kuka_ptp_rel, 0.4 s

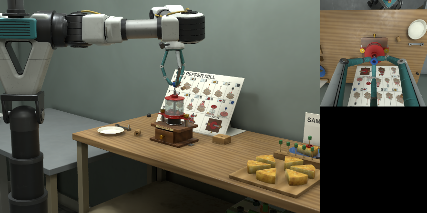R joints 80 102 -73 124 93 -95 4, 340 -563 262, 2 -4 -100, 95 30 1, 18, tips 0 -14 199, 14 9 199, -13 8 199. Torso joints 509. Base. Camera -1521 -477 566, 98 -1 -21, -1 -100 1

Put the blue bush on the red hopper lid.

PTP_REL {A1 -1.32, A2 0.34, A3 -1.60, A4 0.31, A5 -1.32, A6 2.60, A7 -0.03}
GRIP(3.0)
